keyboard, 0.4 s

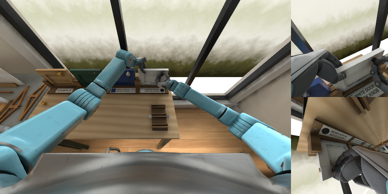R 115 468 496, 0 0 100, -75 66 0, 23, tips 16 28 124, 24 66 124, 6 66 125. L -7 461 532, 42 91 0, 0 0 -100, 13, tips 16 -33 124, 22 -60 125, 8 -61 125. Base. Head 0 56. Camera 631, 0 83 56, 100 0 0

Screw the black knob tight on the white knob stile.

R> f1 l48 z2 thumb -1 -1 0 L> x13
